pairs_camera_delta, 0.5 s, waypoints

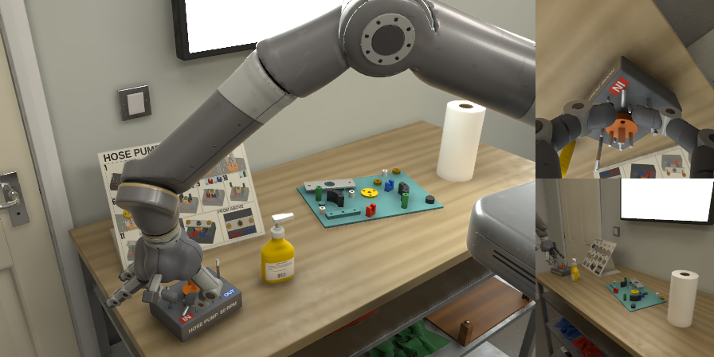R -158 224 935, 6 75 66, -98 -9 19, 15, tips 0 -20 158, 30 124 158, 0 17 160, -30 123 159. Base. Camera 1535, -1 -89 -46

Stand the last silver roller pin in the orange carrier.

position x=+1 y=+28 z=+14 grip=+1 thumb thumb_x=+0 thumb_y=+0 thumb_z=+0 index index_x=+0 index_y=+1 index_z=-1 middle middle_x=+0 middle_y=+0 middle_z=+0 ring ring_x=+0 ring_y=+2 ring_z=-2 | base forward=+0 left=+0 turn_left=+0.0
